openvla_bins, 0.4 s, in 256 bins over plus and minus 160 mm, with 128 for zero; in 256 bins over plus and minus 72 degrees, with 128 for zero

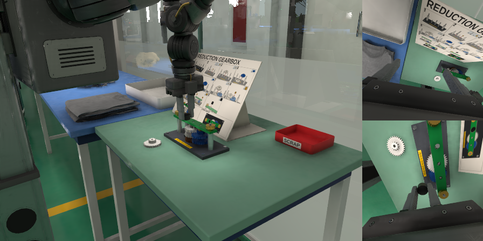R 16 -19 918, 5 94 34, 84 -22 49, 25. L -33 -333 1209, 4 94 33, 60 24 -76, 110. Base. Camera 1220, -5 -94 -33

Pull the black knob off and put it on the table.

127 173 68 128 128 128 0 128 128 128 128 128 128 255 128 128 128
